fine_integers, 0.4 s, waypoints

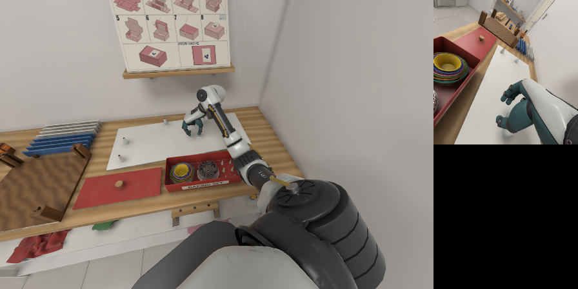R 543 -301 105, -1 1 -100, 60 80 0, 31, tips 15 22 125, 24 68 126, 6 69 126, -10 40 66, -21 39 60. Base. Camera 68 -55 608, 51 -43 -75, -63 -78 2
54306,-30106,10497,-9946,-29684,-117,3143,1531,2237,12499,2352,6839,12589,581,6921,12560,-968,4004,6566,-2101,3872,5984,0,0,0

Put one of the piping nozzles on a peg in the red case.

60737,-31833,9333,-14279,-27982,-23,1682,1536,3397,12214,2351,6099,12391,579,6267,12367,-967,4004,6424,-2120,3897,5795,-2,-1,-1
